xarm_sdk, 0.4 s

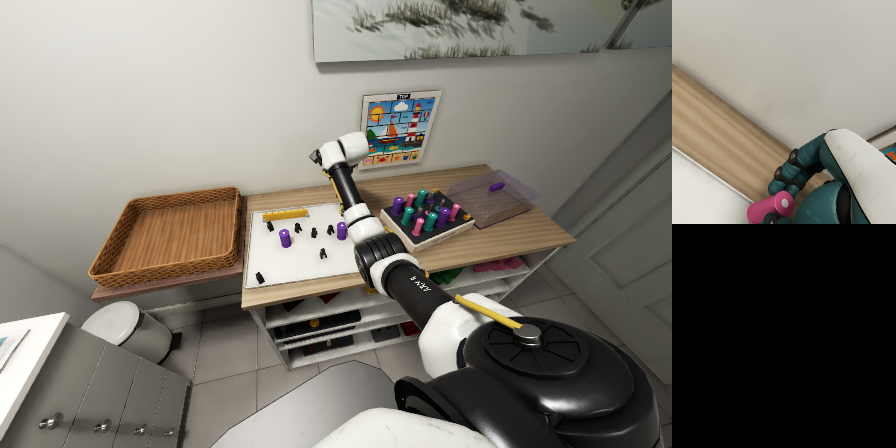R 658 -376 129, 0 0 -100, 96 -29 0, 14, tips 15 30 125, 24 59 125, 6 60 126, -10 40 59, -21 40 53. Base. Head -29 46. Camera 70 -42 640, 60 -33 -73, -48 -88 0
arm.set_servo_cartesian([658.3, -376.4, 128.6, 179.9, -0.1, 73.0])
arm.set_gripper_position(126)
arm.move_thumb(15.2, 30.4, 124.5)
arm.move_index(23.6, 59.0, 125.2)
arm.move_middle(6.5, 60.3, 125.5)
arm.move_ring(-9.7, 39.9, 58.9)
arm.move_little(-21.0, 39.9, 53.3)
base.move(0.0, 0.0, 0.0)
head.move(-28.6, 45.8)

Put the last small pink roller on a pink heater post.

arm.set_servo_cartesian([596.8, -451.6, 161.3, 180.3, -0.2, 60.9])
arm.set_gripper_position(0)
arm.move_thumb(16.2, 45.4, 120.5)
arm.move_index(22.6, 52.0, 123.2)
arm.move_middle(5.6, 52.3, 122.6)
arm.move_ring(-10.6, 41.6, 56.4)
arm.move_little(-21.0, 40.9, 51.3)
